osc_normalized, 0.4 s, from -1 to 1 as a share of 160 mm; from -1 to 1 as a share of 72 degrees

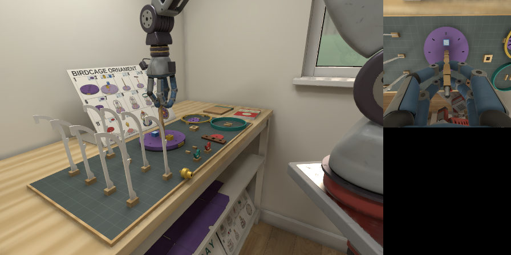R 699 -386 953, -1 -1 -100, -58 -82 2, 4, tips 18 -10 146, 18 10 146, -18 5 145, -18 -4 145. Base. Camera 641 311 1105, -4 -94 -33, -100 5 -2

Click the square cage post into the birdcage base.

[0.001, 0.001, -0.050, 0.000, 0.000, 0.000, 1.00, 0.000, 0.000, 0.000, 0.000, 0.000, 0.000, 0.000, 0.000, 0.000, 0.000, 0.000, 0.000, 0.000, 0.000, 0.000]
